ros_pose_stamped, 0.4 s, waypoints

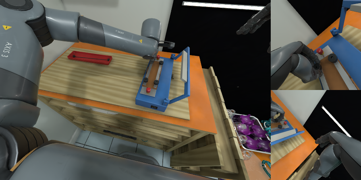R 522 -303 320, 0 0 -100, 97 26 0, 96, tips 17 -13 122, 29 106 123, 6 107 125, -18 107 121. L 635 14 112, 0 1 -100, -100 7 0, 15, tips 17 -31 123, 25 -63 125, 6 -62 124, -13 -41 57. Base. Camera 123 15 482, 59 12 -80, 19 -98 0
right_pose: {position: {x: 0.5223, y: -0.3030, z: 0.3203}, orientation: {x: -0.609, y: -0.793, z: 0.002, w: 0.000}}
right_gripper: {position: 0.0960}
right_thumb: {thumb_x: 0.0169, thumb_y: -0.0128, thumb_z: 0.1219}
right_index: {index_x: 0.0291, index_y: 0.1060, index_z: 0.1235}
right_middle: {middle_x: 0.0056, middle_y: 0.1070, middle_z: 0.1246}
right_ring: {ring_x: -0.0180, ring_y: 0.1069, ring_z: 0.1211}
left_pose: {position: {x: 0.6355, y: 0.0143, z: 0.1122}, orientation: {x: -0.681, y: 0.732, z: 0.004, w: 0.003}}
left_gripper: {position: 0.0151}
left_thumb: {thumb_x: 0.0174, thumb_y: -0.0310, thumb_z: 0.1233}
left_index: {index_x: 0.0250, index_y: -0.0634, index_z: 0.1249}
left_middle: {middle_x: 0.0056, middle_y: -0.0617, middle_z: 0.1242}
left_ring: {ring_x: -0.0134, ring_y: -0.0412, ring_z: 0.0574}
base: {forward: 0.0000, left: 0.0000, turn_left: 0.000}

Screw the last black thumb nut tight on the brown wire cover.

right_pose: {position: {x: 0.5222, y: -0.3031, z: 0.3203}, orientation: {x: -0.612, y: -0.791, z: 0.003, w: -0.001}}
right_thumb: {thumb_x: 0.0168, thumb_y: -0.0127, thumb_z: 0.1219}
right_index: {index_x: 0.0291, index_y: 0.1059, index_z: 0.1235}
right_ring: {ring_x: -0.0180, ring_y: 0.1068, ring_z: 0.1211}
left_pose: {position: {x: 0.6367, y: 0.0148, z: 0.1122}, orientation: {x: -0.365, y: 0.931, z: 0.001, w: 0.000}}
left_gripper: {position: 0.0004}
left_thumb: {thumb_x: 0.0191, thumb_y: -0.0502, thumb_z: 0.1166}
left_index: {index_x: 0.0240, index_y: -0.0512, index_z: 0.1209}
left_middle: {middle_x: 0.0056, middle_y: -0.0547, middle_z: 0.1211}
left_ring: {ring_x: -0.0133, ring_y: -0.0417, ring_z: 0.0568}
